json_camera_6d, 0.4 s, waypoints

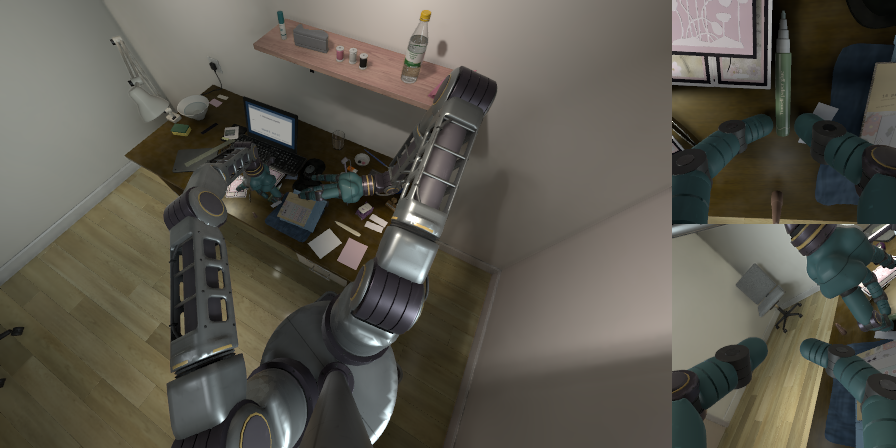R -122 -127 1033, -99 12 10, 5 -33 94, 35, tips 0 -33 231, 37 164 206, 0 30 234, -37 165 206. L -346 -141 1293, 3 40 91, 89 40 -20, 23, tips 0 27 232, 37 -164 207, 0 -25 234, -37 -164 207. Camera 1115, 0 -46 -89
{"right": {"position": [-0.122, -0.127, 1.033], "rotation": [-0.141, -0.936, -0.322, 0.053, -0.332, 0.942], "gripper": 0.035, "thumb": [0.000, -0.033, 0.231], "index": [0.037, 0.164, 0.206], "middle": [0.000, 0.030, 0.234], "ring": [-0.037, 0.165, 0.206]}, "left": {"position": [-0.346, -0.141, 1.293], "rotation": [0.449, -0.822, 0.350, 0.893, 0.401, -0.204], "gripper": 0.023, "thumb": [0.000, 0.027, 0.232], "index": [0.037, -0.164, 0.207], "middle": [0.000, -0.025, 0.234], "ring": [-0.037, -0.164, 0.207]}}

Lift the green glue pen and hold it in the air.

{"right": {"position": [-0.122, -0.127, 1.033], "rotation": [-0.141, -0.936, -0.323, 0.053, -0.333, 0.941], "gripper": 0.036, "thumb": [0.000, -0.034, 0.232], "index": [0.037, 0.165, 0.207], "middle": [0.000, 0.031, 0.234], "ring": [-0.037, 0.165, 0.207]}, "left": {"position": [-0.347, -0.142, 1.293], "rotation": [0.454, -0.820, 0.350, 0.890, 0.404, -0.210], "gripper": 0.014, "thumb": [0.000, 0.022, 0.232], "index": [0.037, -0.164, 0.207], "middle": [0.000, -0.020, 0.234], "ring": [-0.037, -0.164, 0.207]}}
